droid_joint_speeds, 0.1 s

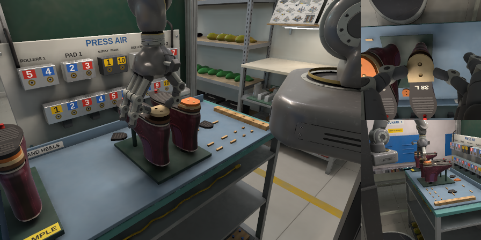R joints -1 20 7 126 -15 41 -64, 476 55 229, -1 0 -100, 42 91 -1, 47, tips 0 -37 160, 30 95 176, 0 34 162, -30 95 177. Torso joints 850. Base. Camera 108 547 479, 47 -78 -42, -86 -51 -2

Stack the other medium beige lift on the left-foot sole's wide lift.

[-0.03, 0.05, -0.03, 0.01, 0.01, -0.07, 0.12, 0.79, 0.000, 0.000, 0.000, 0.000, 0.000, 0.000, 0.000, 0.000, 0.000, 0.000, 0.000, 0.000, 0.000, 0.000, 0.000, 0.00]
